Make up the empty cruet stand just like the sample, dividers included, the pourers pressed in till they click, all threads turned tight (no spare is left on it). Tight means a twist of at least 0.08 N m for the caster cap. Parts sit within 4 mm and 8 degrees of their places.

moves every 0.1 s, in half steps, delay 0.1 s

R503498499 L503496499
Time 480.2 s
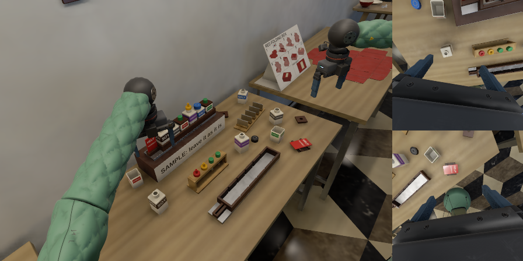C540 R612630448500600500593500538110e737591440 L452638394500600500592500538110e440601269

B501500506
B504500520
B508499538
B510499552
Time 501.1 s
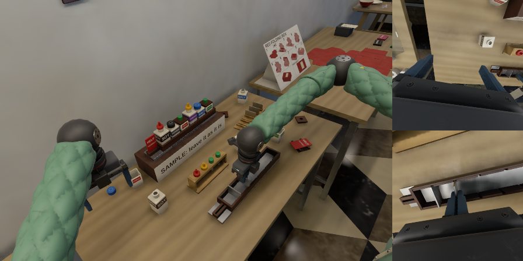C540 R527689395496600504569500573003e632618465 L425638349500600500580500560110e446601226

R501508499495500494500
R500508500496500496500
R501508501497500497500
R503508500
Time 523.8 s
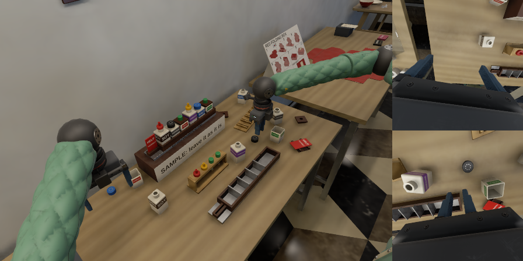C540 R554676457500600499565501576024e681613471 L425639349500600500580500560110e446602226

R529494629503496500500
R529496629503496500500
R528498631501496501500e496504501
R528502633501496501500
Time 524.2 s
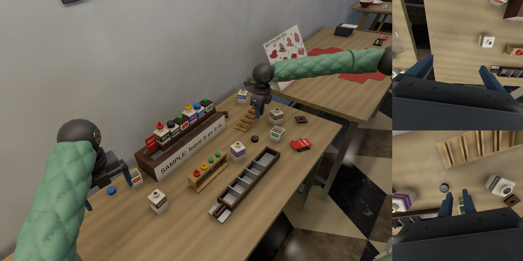C540 R559675485500600500563500578024e686614470 L425638349500600500580500560110e446602225

R527506629503494500500
R525512625
R523516616501496499500
R520520597
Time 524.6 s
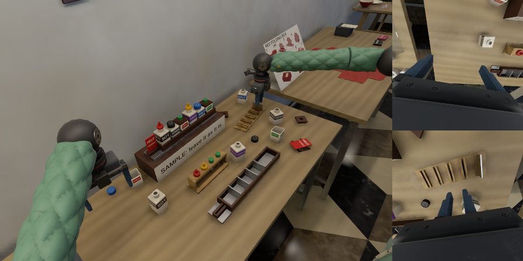C540 R564677512500600500561500579024e684616470 L425638349500600500580500560110e446602225

R516526572501498501500
R510528545
R506528519
R503522503
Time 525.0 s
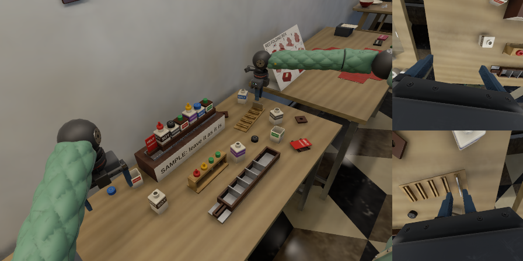C540 R567683526500600499560501580024e682619471 L425638349500600500580500560110e446602225

R501514499e479508503
R501508499e480506502
R501504499e481504503
hold
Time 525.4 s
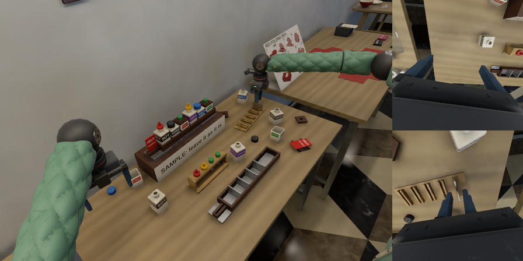C540 R567687526500600500560500580024e681619471 L425638349500600500580500560110e446601225

hold
hold
R501516499
R503534497
R503540497
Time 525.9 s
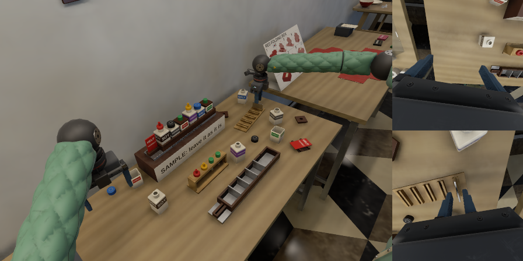C540 R567689526500600500560500580024e681620471 L425638349500600500580500560110e446601225

R503528500500500500476
R503514500
hold
hold
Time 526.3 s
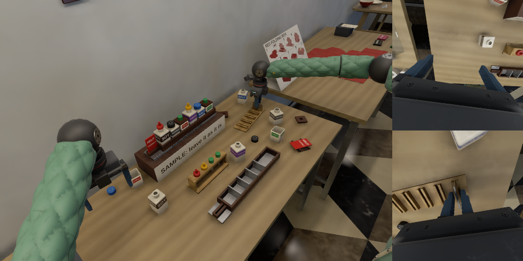C540 R567695526500600500560500580003e681622471 L425638349500600500580500560110e446601225

hold
hold
R503478500
R502458496
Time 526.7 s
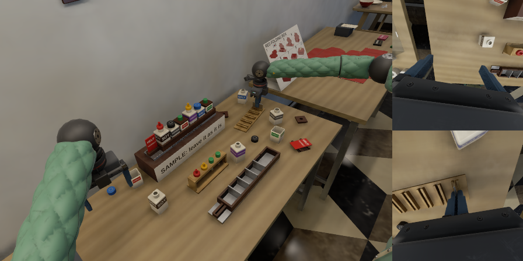C540 R567694526500600500560500580003e681622471 L425638349500600500580500560110e446601225

R499442484
R498438464500502500500
R496442429501502501500
R492448398501504501500
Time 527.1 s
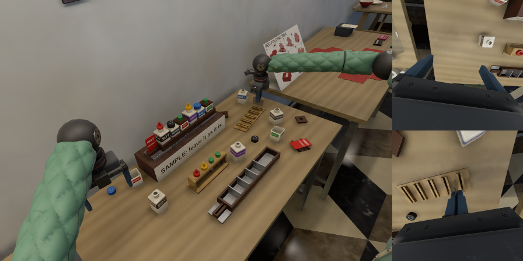C540 R566681515499600501561499580003e684617470 L425638349500600500580500560110e447601225

R487458377501504501500
R485468369500504503500e511486498
R486476370500504503500
R487480365500506503500
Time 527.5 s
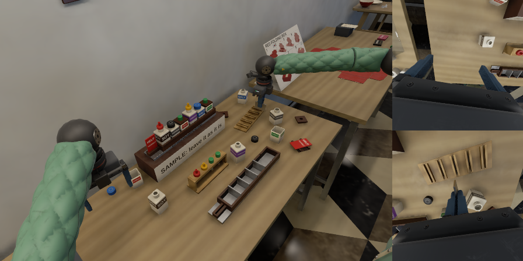C540 R563675492498600502563499578003e690613470 L425638349500600500580500560110e446601225

R485486366500504503500
R485490366501504504500
R485494363501504504500e476494503
R487496365501504501500e466494504
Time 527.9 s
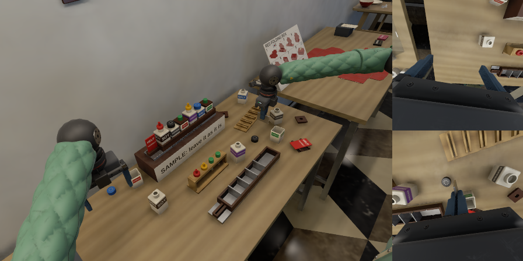C540 R560673464495600504565500576003e689612470 L425638349500600500580500560110e446601225

R486500367501504501500e453502504
R485508366500504503500e452508506
R487510380500504503500
R490518396500504503500
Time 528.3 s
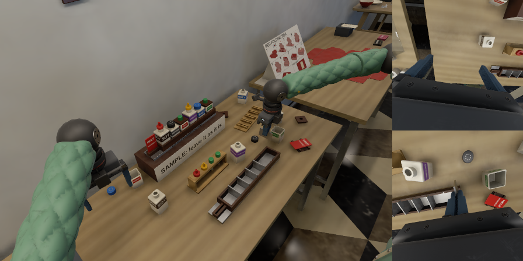C540 R557675437494600506568500574003e681612471 L425638349500600500580500560110e446601226

R494526427
R497530454500502500500 L503496500
R498528477
R502520493
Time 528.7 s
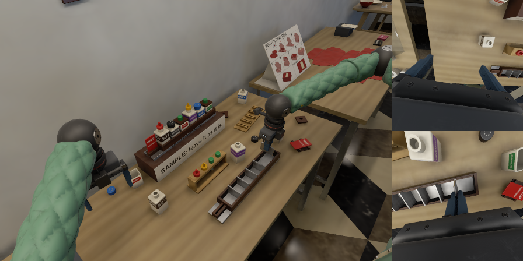C540 R555681426494600506569500573003e675615471 L425639349500600500580500560110e446601226

R504514499
R503508500
hold
R501500499
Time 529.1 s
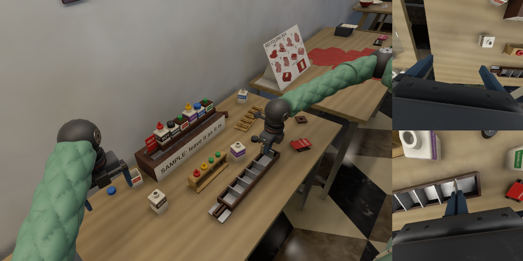C540 R556683426494600506569500573003e675616471 L425638349500600500580500560110e446601225

hold
R503498500
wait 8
R503500500
R503504500500500503500
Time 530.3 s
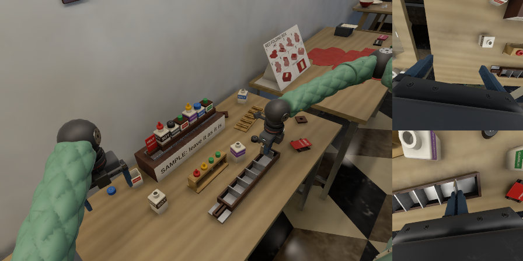C540 R556684426494600506569500573003e675616471 L425638349500600500580500560110e446601226

R501506499
R503504497
R503504497
R506506498
